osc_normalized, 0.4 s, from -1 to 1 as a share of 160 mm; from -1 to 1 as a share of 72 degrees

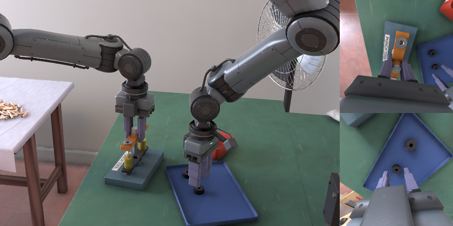R 236 -249 51, 0 0 -100, 96 -26 0, 42. L 287 -51 112, 0 0 -100, 0 -100 0, 25. Base. Camera -756 -457 702, 87 26 -42, 30 -95 3

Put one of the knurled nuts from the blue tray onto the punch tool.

[0.002, -0.001, -0.056, 0.000, 0.000, 0.000, 0.10, -0.004, -0.004, -0.018, 0.000, 0.000, 0.000, 0.68, 0.000, 0.000, 0.000]
